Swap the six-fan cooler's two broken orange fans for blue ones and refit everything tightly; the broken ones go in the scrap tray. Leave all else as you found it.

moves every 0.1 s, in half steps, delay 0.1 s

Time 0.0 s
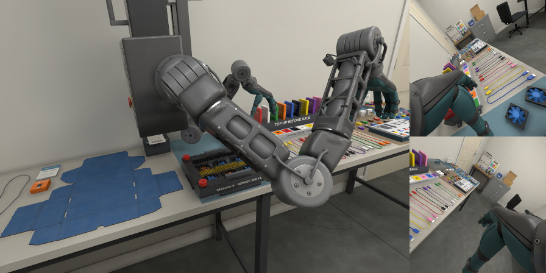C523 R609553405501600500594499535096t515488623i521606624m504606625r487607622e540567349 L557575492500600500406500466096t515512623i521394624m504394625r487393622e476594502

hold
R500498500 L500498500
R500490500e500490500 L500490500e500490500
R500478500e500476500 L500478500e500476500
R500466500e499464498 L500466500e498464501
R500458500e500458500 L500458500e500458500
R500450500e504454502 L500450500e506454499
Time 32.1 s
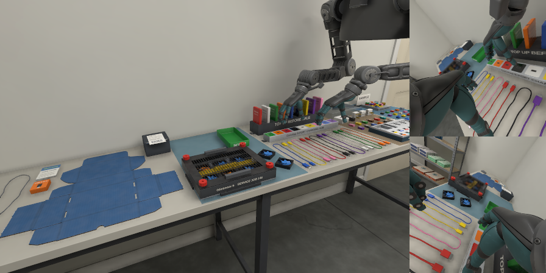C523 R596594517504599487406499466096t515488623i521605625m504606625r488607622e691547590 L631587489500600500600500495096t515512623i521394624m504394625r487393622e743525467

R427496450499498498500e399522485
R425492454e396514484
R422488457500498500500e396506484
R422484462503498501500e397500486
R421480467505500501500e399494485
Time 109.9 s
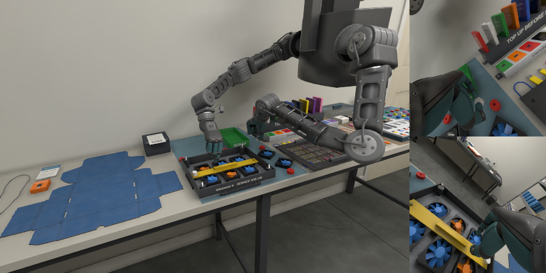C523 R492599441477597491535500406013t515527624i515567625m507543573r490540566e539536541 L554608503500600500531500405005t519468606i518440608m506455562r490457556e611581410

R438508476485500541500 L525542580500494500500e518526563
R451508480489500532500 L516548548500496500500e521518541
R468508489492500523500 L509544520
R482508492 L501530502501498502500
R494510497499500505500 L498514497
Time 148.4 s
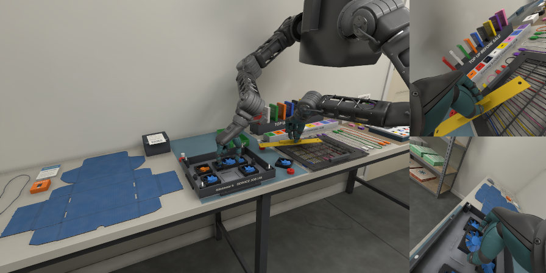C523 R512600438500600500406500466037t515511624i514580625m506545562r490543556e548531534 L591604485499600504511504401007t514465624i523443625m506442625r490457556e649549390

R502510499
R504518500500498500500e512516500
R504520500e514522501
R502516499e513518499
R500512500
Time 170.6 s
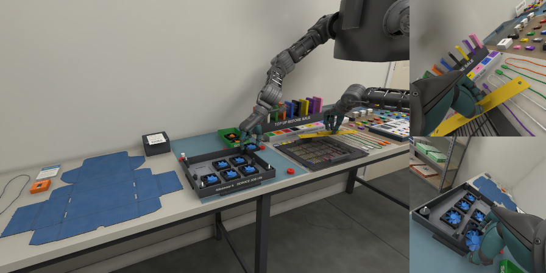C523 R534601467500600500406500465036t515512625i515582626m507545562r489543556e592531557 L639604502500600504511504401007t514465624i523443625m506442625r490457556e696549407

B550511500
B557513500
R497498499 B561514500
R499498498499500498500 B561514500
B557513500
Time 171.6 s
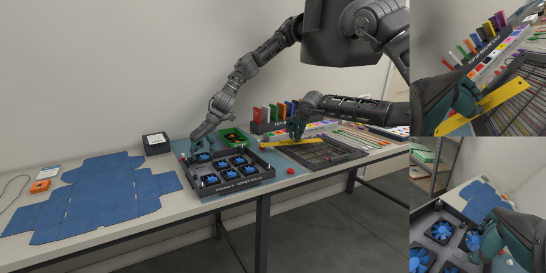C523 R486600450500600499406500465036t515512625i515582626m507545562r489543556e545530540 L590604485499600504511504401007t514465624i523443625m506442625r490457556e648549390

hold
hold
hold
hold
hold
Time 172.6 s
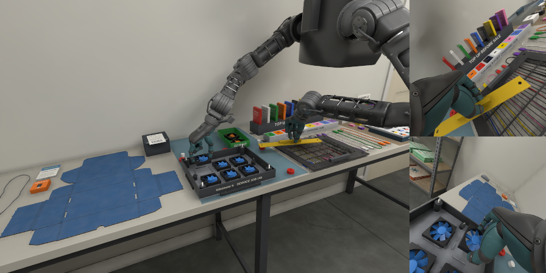C523 R487603450500600500406500466036t515512625i515582626m507545562r489543556e546532539 L591604485500600504511504401007t514465624i523443625m506442625r490457556e649549390

R500512500
R500508500
R500504500
hold
hold
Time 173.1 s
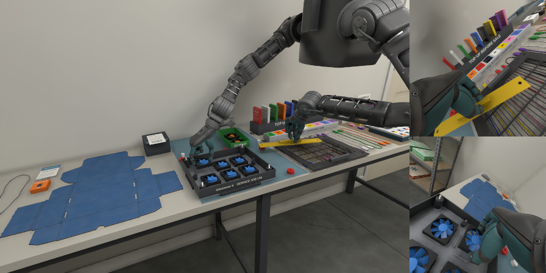C523 R487606450500600500406500466036t515512625i515582626m507545562r489543556e547532538 L591604485499600504511504401007t514465624i523443625m506442625r490457556e649549390

R503512501
R505526501500502500500
R504530500
R502526499
R500520500
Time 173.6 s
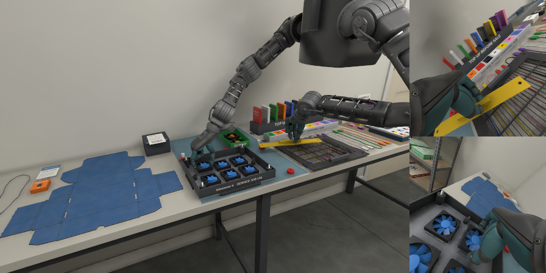C523 R487611450500600500406500466036t515512625i515582626m507545562r489543556e549534536 L591604485500600504511504401007t514465624i523443625m506442625r490457556e649549390

R500514500
R497510502
R497508502
R500506500
R506504499
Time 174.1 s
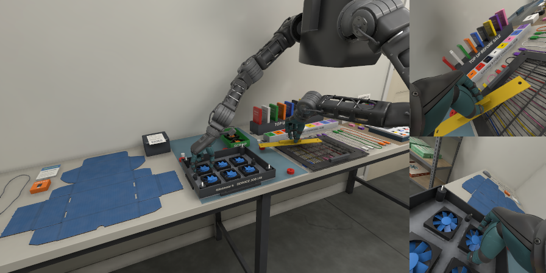C523 R487614450500600500406500466036t515512625i515582626m507545562r489543556e550535535 L591604485499600504511504401007t514465624i523443625m506442625r490457556e649549390

R504504500
R500506500
hold
hold
Rt500514499i501487499 L471492487500498500500
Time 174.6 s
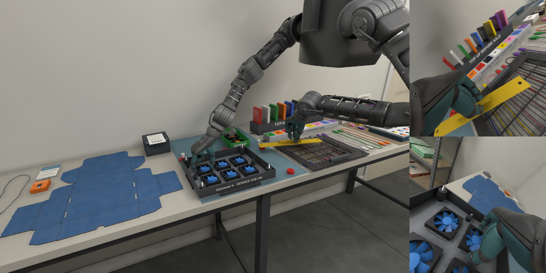C523 R487614450500600500406500466036t515512625i515581626m507545562r489543556e550535534 L591604485499600504511504401007t514465624i523443625m506442625r490457556e649549390

Rt500505500i500496500 L443484473500494500500
Rt500499500i500501500 L418482462500492500500
R501500502t500497500i500503500 L409482458500490500500
R501472502t500496500i500504500 L402484455500490500500
R498438504 L400484454500490500500e453510502
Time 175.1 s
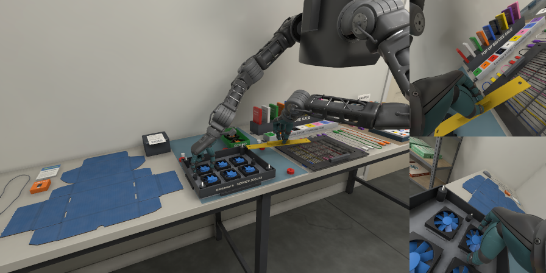C523 R487612450500600500406500466041t515509625i514585626m507545562r489543556e549534536 L570600475500600504518504402007t514465624i523443625m506442625r490457556e637550388

R485416518506496503500m500500501e462468543 L398484455500490500500
R473414537513492506500m500499505r500498505 L401484456500490500500
R458442559522488510500m500499506r501499505 L401486453498490501500
R447476577529484513500m500500506r501500506 L401486453498490501500
R443498589532482516500t500501500m500500506r500499506 L402486455500490500500
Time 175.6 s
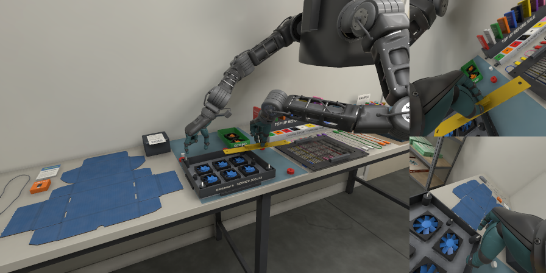C523 R479596462491599514409498458043t515507625i514586626m507544568r490542561e541527547 L544596463499600503527503404007t514465624i523443625m506442625r490457556e623552389

R441504590533480518500m500499505r500499505e481480539 L402484455501490502500
R440506588533480518500m500499504r500499503e483480535 L402484455499490503500
R444506583531482514500e488484530 L405486456498490501500
R456506564525486511500i501500500 L419490464500492500500
R472504544517492509500 L437494472500492500500
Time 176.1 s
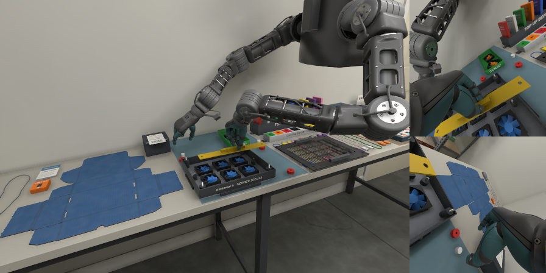C523 R463597486473588539418500443042t515507625i515586626m507543574r490540566e537523556 L517592451499600504536504407007t514465624i523443625m506442625r490457556e607552393

R489502520507496505500 L468498484
hold
hold
hold
hold
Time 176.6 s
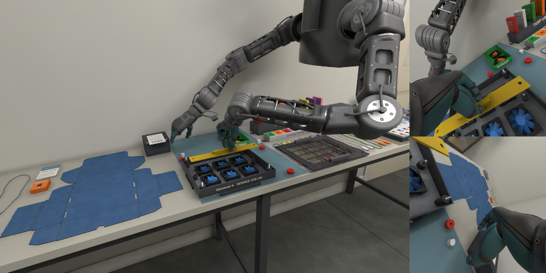C523 R462597488471587540419500442042t515507625i515586626m507543574r490540566e537523557 L514592450499600503537504407007t514465624i523443625m506442625r490457556e605551393

hold
R500504500e499504498 L500504500e499508503
R500518500e499516498 L500516500e499522503
R500534500e499532498 L500534500e498536501
R500546500e501544497 L500544500e500542500
R500546500e501546497 L500546500e500544500
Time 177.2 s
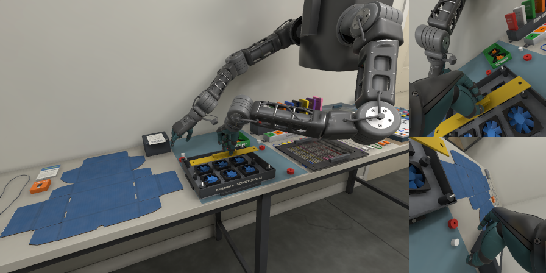C523 R462603488471587541418500442042t515507625i515586626m507543574r490540566e537529557 L514599450499600503537504407007t514465624i523443625m506442625r490457556e605558394

R500540500e500542500 L500540500e500542500
R500526500e499530503 L500526500e499532498
hold
hold
hold
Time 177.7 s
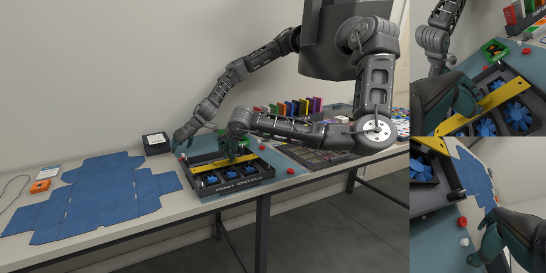C523 R462609488471587540418500442042t515507625i515586626m507543574r490540566e537535557 L514604449499600503537504407007t514465624i523443625m506442625r490457556e605564394

hold
hold
Rt500508500i500491500 L500504500
Rt500502500i500498500 L500506500500498500500
Rt500507500i500492500m500500498r500500499 L500508500
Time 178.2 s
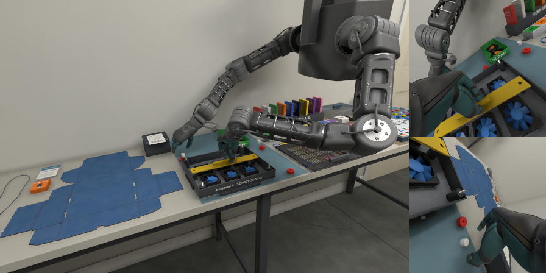C523 R462609488471587540418500442036t515511625i515581626m507543574r490540566e537535557 L514605449499600503538504408007t514465624i523443625m506442625r490457556e605564394

Rt500503500m499500500r500500501 L500508500500498500500
Rm500500501 L500510500
Rt501503500r500500501 L500508500
Rt500503499i500495499 L500510500
Rt501510498i501489498m500500497r500500497 L500512500
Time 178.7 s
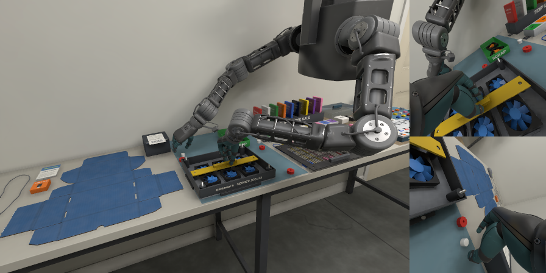C523 R462609488471587540418500442026t515517624i515574625m507543574r490540566e537535557 L514608449499600503538504408007t514465624i523443625m506442625r490457556e605565394

Rt500501500i500501500m499500500r500500499 L500512500
Rm500500501 L500512500
Rr500500501 L499510498
Rr500500501
L500502500
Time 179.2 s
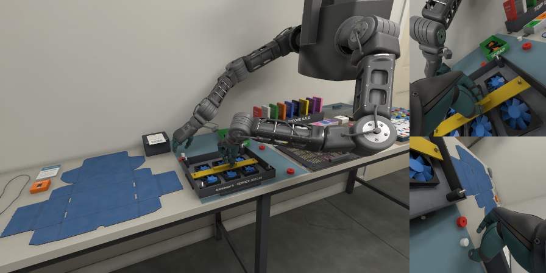C523 R462609488471587540418500442027t515517624i515576625m506543575r490540566e537535557 L514610449499600503538504408007t514465624i523443625m506442625r490457556e606565395

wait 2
Lt501493498i500504498m500503499
Lt501500500i500501500m500501500
Lt500502500i500498500m500498500
Lt500504500i499496500m500496500
Lt500510500i500489500m500489500r500501502
Lt501520499i500482500m500483500r500502506
Lt501516499m500487500r500502507
Lt501508500i500492500r500502506
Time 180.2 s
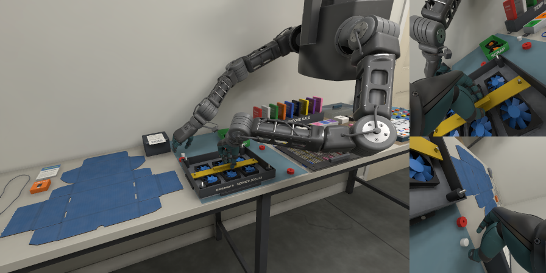C523 R462609488471587540418500442027t515517624i515576625m506543575r490540566e537535557 L514610449499600503538504408037t515480624i523428625m506428625r490459560e606565395

Lt500500501r500501505
hold
hold
Lt500499500
L500484500
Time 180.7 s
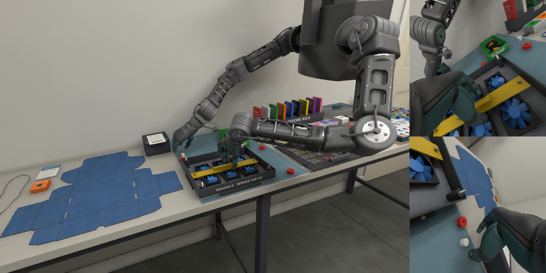C523 R462609488471587540418500442027t515517624i515576625m506543575r490540566e537535557 L514610449499600503538504408044t515483625i523424625m506424625r490460566e606565395

L502454503
L511436519
L527436542
L544456567499502498500
L555484584
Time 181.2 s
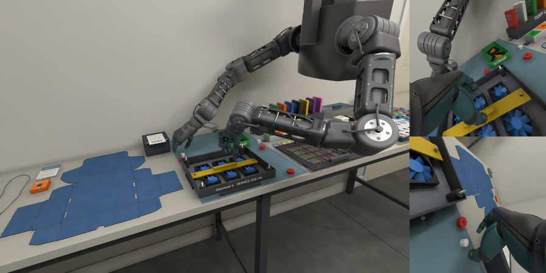C523 R462609488471587540418500442027t515517624i515576625m506543575r490540566e537535557 L520597458499600503538503408044t515483625i523424625m506424625r490460566e606564394

L559502590499502498500
L560510592
L560510592500502500500
L560510592500502500500
L560510592499502498500e513530546
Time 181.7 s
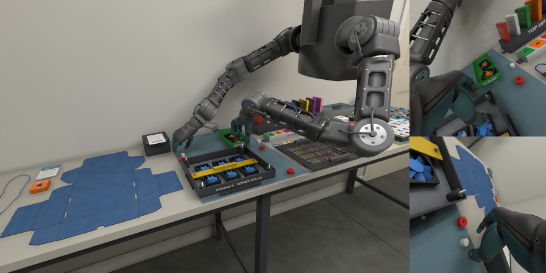C523 R462609488471587540418500442027t515517624i515576625m506543575r490540566e537535557 L536599482499600502537502407044t515483625i523424625m506424625r490460566e609570401

L560510592e513532550
L560510592498502501500
L561510589498502501500
L561512589499502498500
L558516589499502498500
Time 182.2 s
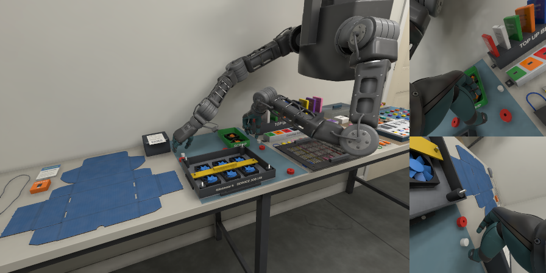C523 R462609488471587540418500442027t515517624i515576625m506543575r490540566e537535557 L552601506500600500535500406044t515483625i523424625m506424625r490460566e612578415

L546524571
L528534540
L511534515
L502522503
hold
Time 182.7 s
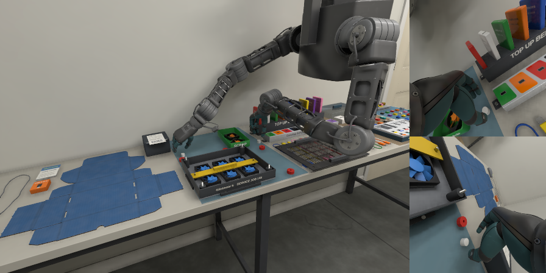C523 R462609488471587540418500442027t515517624i515576625m506543575r490540566e537535557 L559608516500600500535500406044t515483625i523424625m506424625r490460566e615580421

L500502500
hold
hold
hold
R504514502t500506500i500495500 L497514495t500494500i501505500m500505500
R509526504 L495528491
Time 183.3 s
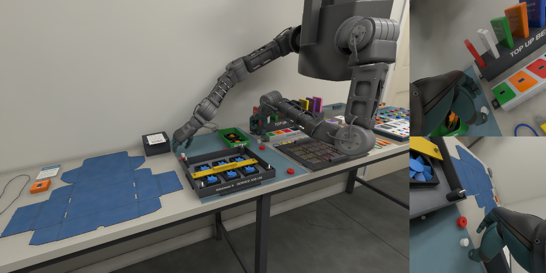C523 R462610488471587540418500442025t515519625i515575625m506543575r490540566e537536557 L558609516500600500535500406042t515482625i523425625m506425625r490460566e615580420

R508530502i500495500 L498534492t500494500i500505500m500505500
R503526501t500505500i500495500 L499530498t500494500i500505500m500505500
R500520500t500504500i500495500 L500522500t500494500i500505500m500505500
R500512500t500504500i500495500 L500514500t500494500i500505500m500505500
R500504500t500505500i500495500 Lt500494500i500505500m500505500
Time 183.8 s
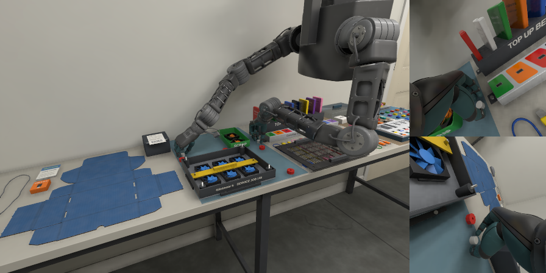C523 R463616488471587541418500442014t515526625i516567626m507543575r490540566e539539556 L558616515500600500535500406023t515472625i524433625m506433625r490460566e616580419

R500502500t500505500i500495500 Lt500495500i500505500m500505500
Rt500505500i500495500 Lt500493499i500505500m500505500
Rt500505500i500494500 Lt500492499i500505500m501505500
Rt500505500i501494500 Lt500492499i500505500m501505500
R502496499t500502499i500496499 L498496501t500497499i500506500m500501500
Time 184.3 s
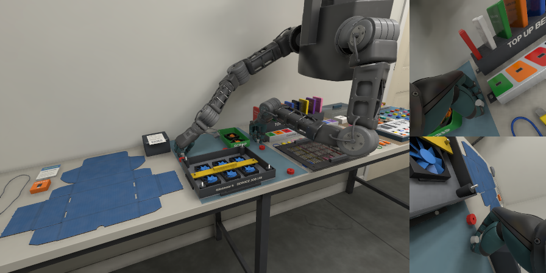C523 R463616488471587540418500442006t515532625i515562626m507543575r490540566e539539556 L558616515500600500535500406013t515468625i524441626m507440626r490460566e616580419

R504472491t501507497i502492497m500500498r500500499 L498472501t500496499i500501500m500502499
R508444477500498500500t501512496i502488496m500500497r500500497 L497442495t500491497i499503498m499504497r500500499
R513422458500490500500t501508498i501494498m500500497e483464503 L488424472t501486496i498505498m500507497r500500497
R518420443500478500500t500506499i500495499m500500497r500500497e482460501 L480426445t501484495i498506497e487488470
R522440434500466500500m500500497r500500497e488468500 L475452420i499507498r500500497
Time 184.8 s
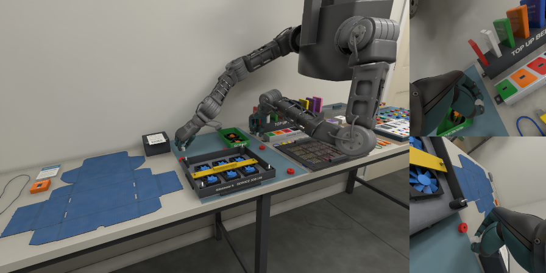C523 R466602480468587538423500436005t515532624i516560626m507544571r490540563e536532557 L556602510500600500535500406010t515466625i524441626m507441625r490460563e613578416

R526466434502456499500t501506498i501495498m500500497 L470480404m499507497r500500497
R525486432502450499500m500500497r500501498 L468496396t501486496
R524496430500448500500 L465498396r500500497
R524500433498448501500t501507498i501494498m500500497r500501498 L465500396
R525500432499448498500 L466500397r500499497
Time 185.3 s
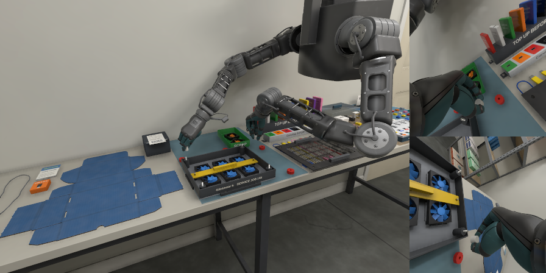C523 R472597462454586521459500409005t515532624i516560625m507544567r490541560e535529554 L547599483500600500535500406009t515465625i524442626m506441625r490460559e616570398

R523500431499448498500t501508498i501492498r500501498e498482469 L467502399e514466448
R521500432500448500500t500506499i500494499 L467500403
R520500442500450500500t501508498i501493498m500501499 L475500424r500499499
R518500451500452500500t501510498i501490497m500501498r500500499 L481500447
R512500461500454500500t501511497i502489496r500501499 L490506471
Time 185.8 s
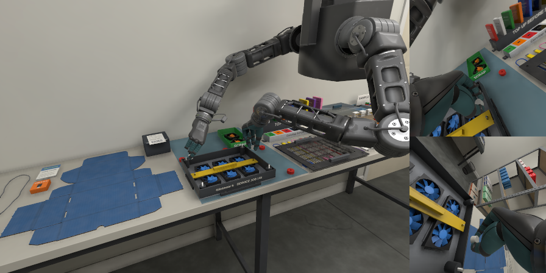C523 R477597444450587498504500400005t515532624i516560625m507545565r490542558e535526545 L540600461500600500535500406009t515465625i524442626m506441625r490458557e619562387

R510502466500456500500t501512496i502488496r500501499 L497510490i498507497r500499499
R511506471500460500500t501513496m500500499r500501499 L500512500
R510516478500470500500 L501510502
R505520485500482500500
R503518494500492500500t501511497i501490497
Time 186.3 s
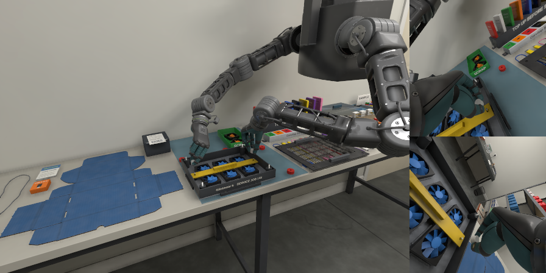C523 R480600437453587483534500406004t515533624i516560625m507545563r490543556e541532537 L539602459500600500535500406009t515465625i524442625m506441625r490457556e619561386

R502512499t501507498i501494498
R499510503t501505499i501495499m500500501r500499501
Rm500500502
Rr500499502
R499500498 L500502500
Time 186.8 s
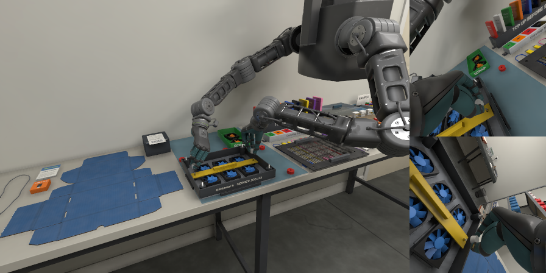C523 R480602436453587483535500406005t516532624i516561626m507545565r490542557e542533535 L539602459500600500535500406009t515465625i524442625m506441625r490457556e619561386

hold
hold
hold
R500512500 L502516496
R500524500 L503530494
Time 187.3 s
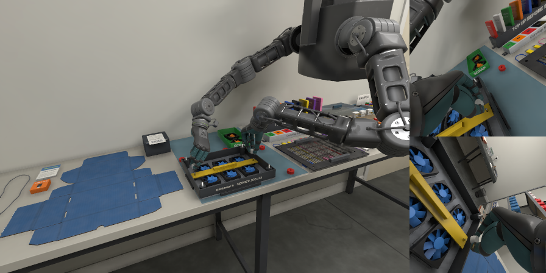C523 R479604436453587483535500406005t516532624i516561626m507545565r490542558e542534535 L539604459500600500535500406009t515465625i524442625m506441625r490457556e620562386

R502524499 L503530494
R500516500 L501518497
R499508498 L500510500
R500506500 L500506500
R499506498 L500506500
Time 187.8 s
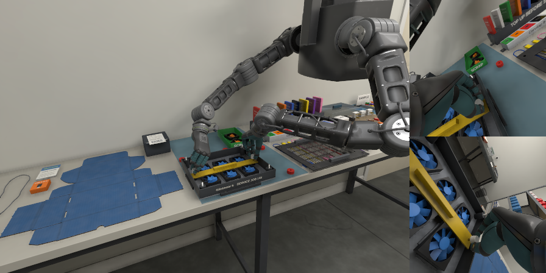C523 R480607436453587483535500406005t516532624i516561626m507545565r490542558e544536532 L540608458500600500535500406009t515465625i524442625m506441625r490457556e621562387

hold
R500502500 L500504500
R502502503 L502504499
R502504503 L502504499
R500504500 L500506500
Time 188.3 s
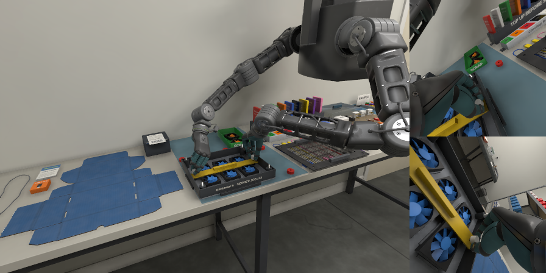C523 R480608436453587483535500406005t516532624i516561626m507545565r490542558e545536532 L540609458500600500535500406009t515465625i524442625m506441625r490457556e621562387

hold
hold
hold
hold
R500502500 L500502500
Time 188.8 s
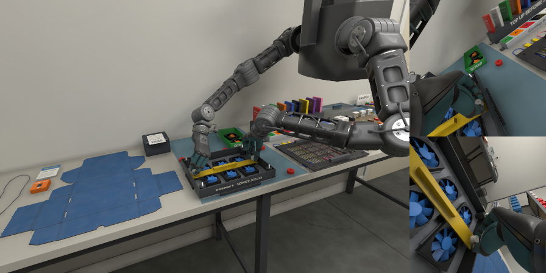C523 R480608436453587483534500406005t516532624i516561626m507545565r490542558e545536531 L540609458500600500535500406009t515465625i524442625m506441625r490457556e621562387

R500504500 L500504500
R500506500 L500506500
R500506500 Lt500486495m500506498
L498502501
hold
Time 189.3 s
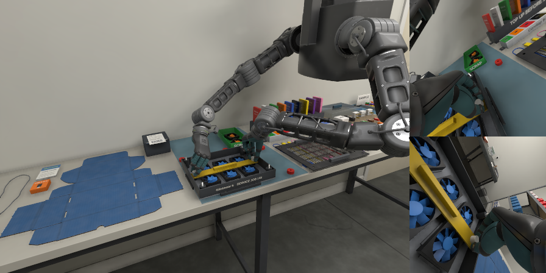C523 R480609436453587483535500406005t516532624i516561626m507545565r490542558e546537530 L540610458500600500535500406009t515465625i524442625m506441625r490457556e621562387

hold
R503498501t500504499i500495499 L499496503t500490497i499505499m500504499
R504498502t500501500i500498500 L500490504t500496499i500502499m500501499
R504498502t500499500i500501500 Lt500501500i500499500m500499500
R503496501t500497500i500503500 L499494503500502500500t500503500i500496500m500497500
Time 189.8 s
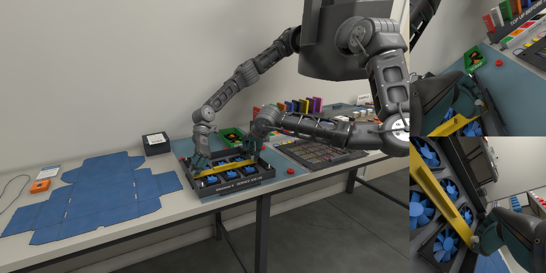C523 R480609436453587483534500406007t515531625i515562626m507545565r490542558e545537532 L540609459500600500535500406011t515468625i524442625m506441625r490457556e621562387

R500488500t501495500i500505500 L501488502t500504500i500494500m500495500
R498478501t501493500i500507500m500499503r500499503 L499480503t500508499i500490500m500491500r500502504
R495480512t500496500i500505499m500499504r500499505 L493480508t500506500i500493501m500493500r500503506
R492486523r500499505 L490486519m500496500r500503507
R492496530i499500500m499500502r500499504e484496532 L487496526i500499500r500501506
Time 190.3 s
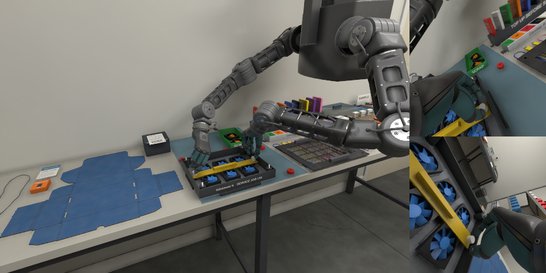C523 R479605439453587483534500406016t515525625i516569625m507544569r490541563e542535537 L538605462500600500534500406029t515475625i524432626m506431625r490460562e618563388

R493504527m499500505r500499503e489498525 L489504525t500499500
R497512515m500500502e498504513 L495510515
R501516506m500500502e504508502 L500514504r500499501
R506520503m500500502e504510500 L503518498
R510528506i501500500e506512499 L506524499r500500501
